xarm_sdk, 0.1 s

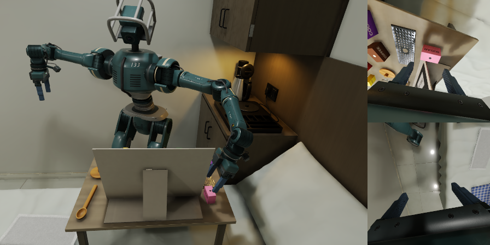R 361 -328 1057, 0 0 -100, 79 61 0, 110. L 438 604 917, 21 -33 -92, 83 56 -2, 73. Base. Camera 1106 725 1494, -83 -32 -45, -39 92 7
right.set_servo_cartesian([361.3, -327.8, 1056.6, -180.0, 0.0, 127.6])
right.set_gripper_position(850)
left.set_servo_cartesian([437.6, 603.9, 916.9, -179.0, 23.1, 124.8])
left.set_gripper_position(564)
base.move(0.0, 0.0, 0.0)

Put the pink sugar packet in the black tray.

right.set_servo_cartesian([361.2, -327.9, 1056.6, -180.0, -0.1, 127.6])
left.set_servo_cartesian([438.0, 604.1, 914.1, -179.1, 23.1, 124.8])
base.move(0.0, 0.1, 0.0)
